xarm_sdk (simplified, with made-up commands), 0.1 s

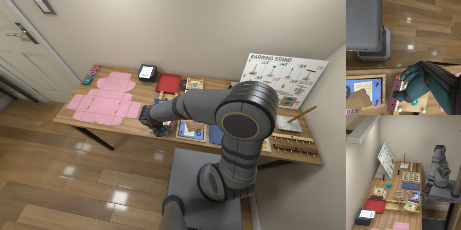R 258 240 110, 52 -52 -68, -43 52 -74, 34, tips 12 16 104, 18 63 105, 3 63 105. Base. Head 9 60. Camera 5 170 708, 50 8 -86, 16 -99 0
arm.set_servo_cartesian([258.1, 240.3, 110.5, -132.6, 2.7, -137.2])
arm.set_gripper_position(356)
arm.move_thumb(12.4, 16.3, 104.4)
arm.move_index(17.9, 62.6, 105.1)
arm.move_middle(3.1, 62.7, 105.2)
base.move(0.0, 0.0, 0.0)
head.move(9.4, 59.7)

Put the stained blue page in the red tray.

arm.set_servo_cartesian([267.2, 221.1, 118.6, -134.6, 2.3, -157.3])
arm.set_gripper_position(355)
arm.move_thumb(12.6, 16.5, 104.4)
arm.move_index(17.8, 62.7, 105.0)
arm.move_middle(3.2, 62.8, 105.1)
base.move(0.0, 0.1, 0.0)
